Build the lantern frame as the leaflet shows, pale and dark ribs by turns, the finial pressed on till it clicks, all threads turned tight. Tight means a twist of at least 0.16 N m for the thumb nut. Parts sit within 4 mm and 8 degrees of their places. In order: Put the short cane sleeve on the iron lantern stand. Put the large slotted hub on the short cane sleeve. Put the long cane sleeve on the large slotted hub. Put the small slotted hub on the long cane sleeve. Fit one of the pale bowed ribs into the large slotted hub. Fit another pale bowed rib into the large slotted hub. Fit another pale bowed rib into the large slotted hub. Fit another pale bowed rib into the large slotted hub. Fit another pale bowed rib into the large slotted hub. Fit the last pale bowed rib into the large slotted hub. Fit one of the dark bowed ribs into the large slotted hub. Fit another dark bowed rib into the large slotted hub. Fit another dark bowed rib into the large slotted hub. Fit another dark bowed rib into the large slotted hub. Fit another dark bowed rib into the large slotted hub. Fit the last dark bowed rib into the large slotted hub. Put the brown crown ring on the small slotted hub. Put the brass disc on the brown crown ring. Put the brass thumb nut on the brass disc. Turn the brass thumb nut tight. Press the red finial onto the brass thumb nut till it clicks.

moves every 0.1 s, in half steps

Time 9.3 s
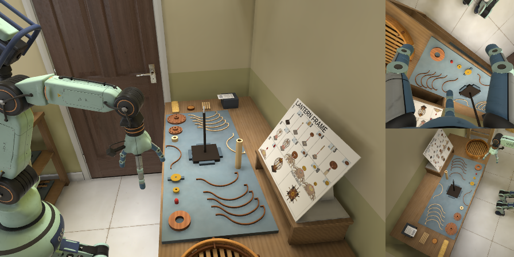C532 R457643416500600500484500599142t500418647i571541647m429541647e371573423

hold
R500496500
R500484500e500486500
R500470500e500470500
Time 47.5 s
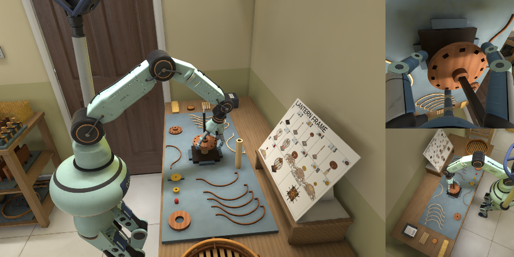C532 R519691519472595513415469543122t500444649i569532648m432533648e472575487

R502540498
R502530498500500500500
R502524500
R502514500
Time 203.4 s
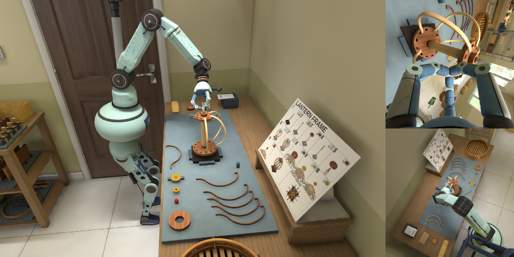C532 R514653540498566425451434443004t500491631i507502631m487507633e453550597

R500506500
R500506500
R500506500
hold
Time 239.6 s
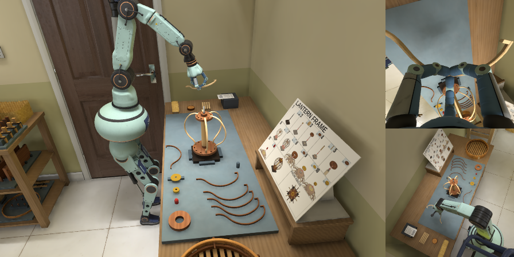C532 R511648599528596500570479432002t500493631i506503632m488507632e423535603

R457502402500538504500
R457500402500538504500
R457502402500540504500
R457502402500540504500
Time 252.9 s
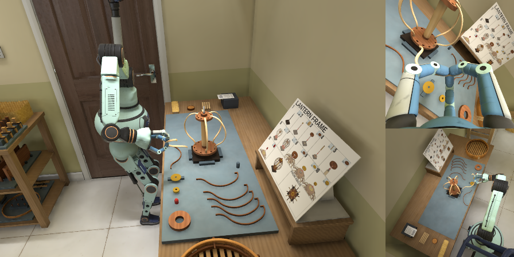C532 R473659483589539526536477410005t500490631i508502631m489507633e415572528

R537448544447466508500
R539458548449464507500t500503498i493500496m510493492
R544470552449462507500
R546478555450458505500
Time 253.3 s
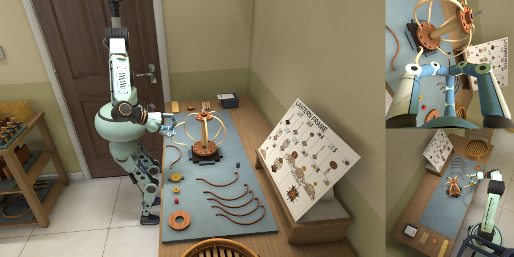C532 R482650494579555529559448438004t500490631i507501630m489507633e421559541

R548488557454456503500
R548494553458458502500
R539498542468466503500i493501496m510492492
R527500529478476502500
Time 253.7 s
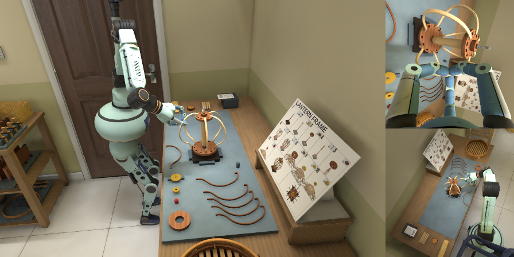C532 R491649505568566532573436477004t500490631i507501630m488507633e427554550

R516500516488486501500
R507500507496494500500
hold
Ri493502497
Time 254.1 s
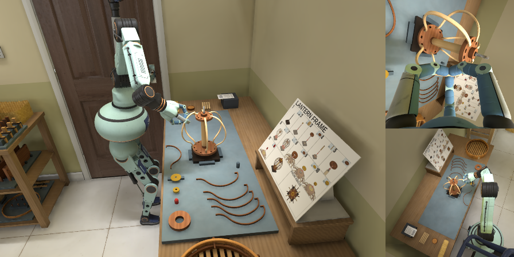C532 R493649508566568533575435485004t500490631i507501630m488506633e429553552

hold
hold
R511506507498504500500
R519514512494506499500
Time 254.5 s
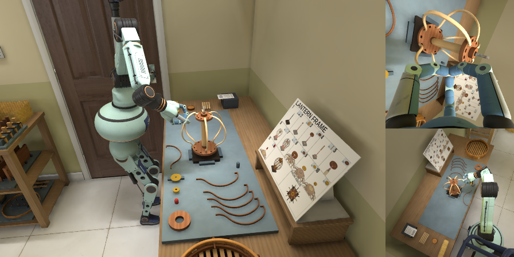C532 R494649508566568532574435485004t500490631i507502630m488506633e429553553

R518518514494506499500
R513516511
R509512505498502500500
R504506502
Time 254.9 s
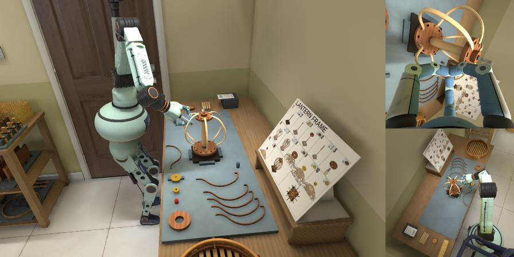C532 R497653510567568528574434484004t500490631i507502630m488506633e430553554

Rm511492491
hold
hold
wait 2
R500500500498500498500
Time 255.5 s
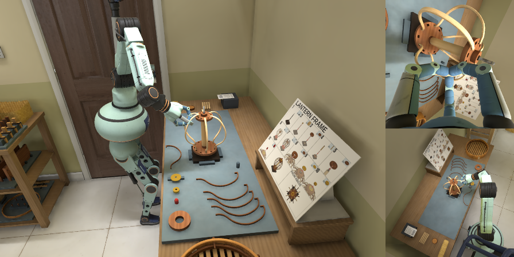C532 R497653510567569528574434485004t500490631i507502630m488506633e430552554

R498500502496498496500i493503498m511491491
hold
R500500500
Ri494498496m512495493
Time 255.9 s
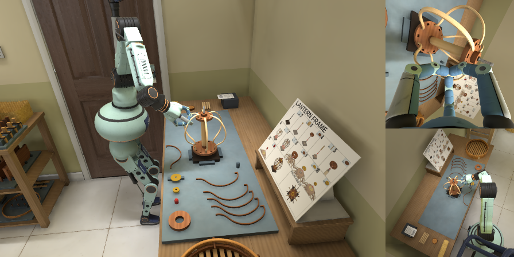C532 R497653511568568527573433487004t500490631i507502630m487505633e430552554

hold
R500502500
R500504500
R500504500
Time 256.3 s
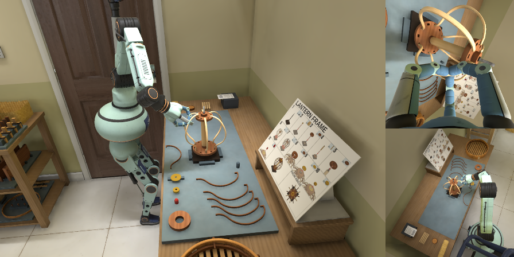C532 R497654511568568527573433486004t500490631i507501630m488507634e430552554

R500506500
R500506500
R500506500
R500506500i493500496m510492492
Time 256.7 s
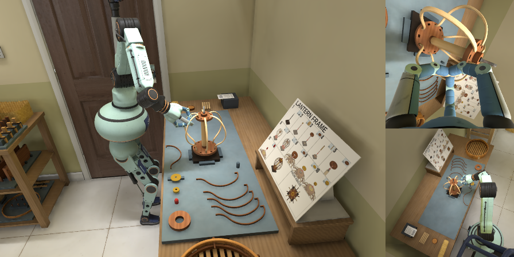C532 R497654511568568527573433486004t500490630i507501630m489507634e431553554

hold
hold
hold
hold
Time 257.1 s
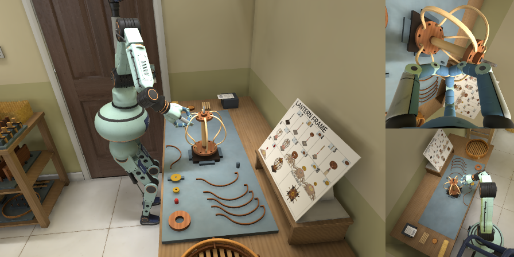C532 R497655511568568527573433486004t500490630i507501630m489507633e431553553

hold
hold
R500496500
R500492498
R500492498
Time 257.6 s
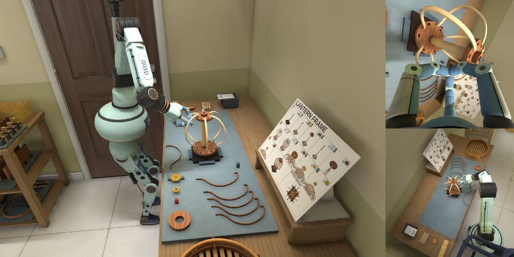C532 R497654510568568527573433487004t500490630i507501630m488506633e430553554

hold
R500498500502500498500i493501497m510492492
hold
R500500500500500500500
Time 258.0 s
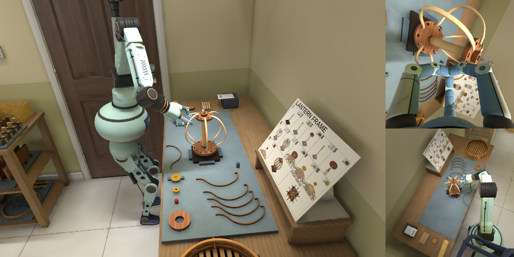C532 R497653510569567528572432486004t500490630i507501630m488506633e430553554

hold
hold
R502498502498504500500
R502498502496508502500
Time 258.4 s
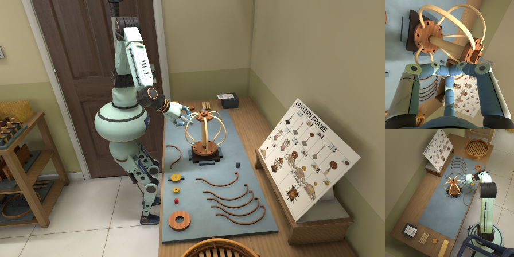C532 R497653510569568526572432486004t500490630i507501630m488506633e430552554

hold
hold
hold
R502502500
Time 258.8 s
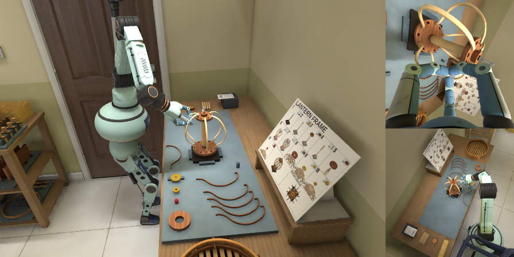C532 R497653510569569524573433485004t500490630i507501630m488506633e430551556

hold
R500502500
R500504500
R500506500
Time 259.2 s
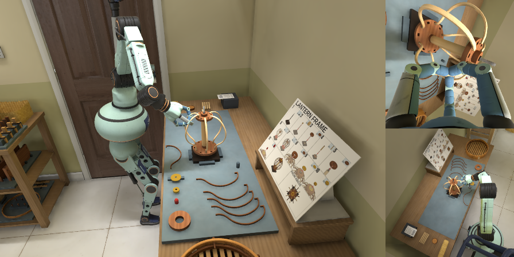C532 R498654511569569524573433485004t500490630i507501630m488506633e430551555

R500506500
R500506500
R500506500
hold
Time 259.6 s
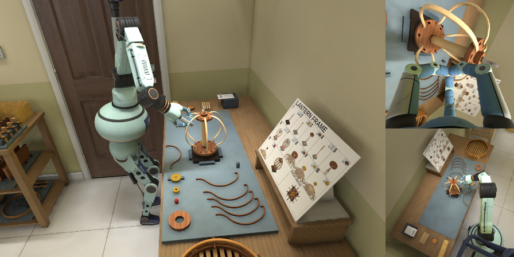C532 R498655511569569524573433485004t500490630i507501630m488506633e431552555

hold
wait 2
R500504500
R500508500
R500508500500500498500i493502497m510491492
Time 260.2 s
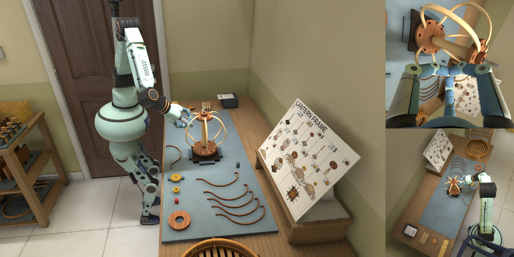C532 R498656511569569524572433485004t500490630i507501630m488506633e431552554

R500508500i496501498m508493494
Rt500501499i498500499m503498498
Rt500499500i501500500m500501500
Rt500497500i503502500m498502500
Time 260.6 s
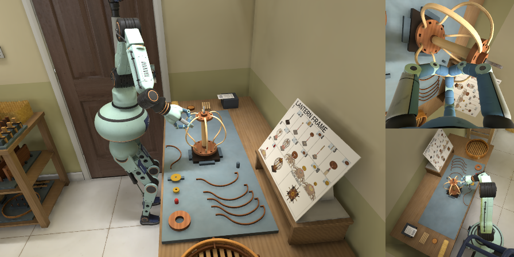C532 R498657511569568524572432485006t500489630i507501630m487507634e431553554

Rt500495500i505503500m496502499
Rt500491501i510507501m495503498
Rt500492502i508507502
Rt500496501m499501499
